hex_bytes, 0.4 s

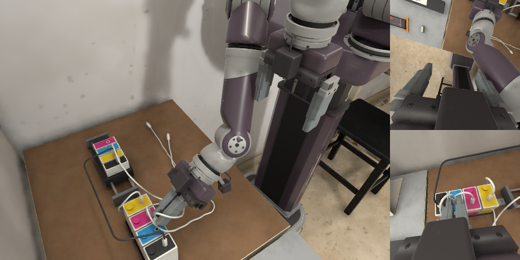R -65 531 299, -66 62 -43, -53 1 85, 9. L 161 289 373, 0 100 0, -62 0 78, 94. Camera 662, 1 68 73, 100 -1 0

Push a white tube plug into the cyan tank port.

7CC800833801812802FFF800801800800800800000
